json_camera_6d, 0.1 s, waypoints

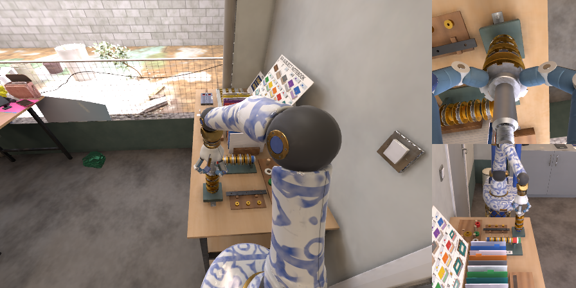R -16 108 709, -1 74 68, -78 -43 46, 39, tips 0 -27 131, 24 13 132, -24 13 132. Base. Camera 735, 0 -74 -68
{"arm": {"position": [-0.016, 0.108, 0.709], "rotation": [-0.630, 0.520, -0.577, -0.777, -0.433, 0.458], "gripper": 0.039, "thumb": [0.000, -0.027, 0.131], "index": [0.024, 0.013, 0.132], "middle": [-0.024, 0.013, 0.132]}, "base": [0.000, 0.000, 0.000]}

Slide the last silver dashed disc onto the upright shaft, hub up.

{"arm": {"position": [-0.016, 0.107, 0.709], "rotation": [-0.630, 0.520, -0.577, -0.777, -0.433, 0.458], "gripper": 0.042, "thumb": [0.000, -0.029, 0.132], "index": [0.026, 0.014, 0.132], "middle": [-0.026, 0.014, 0.132]}, "base": [0.000, 0.000, 0.000]}
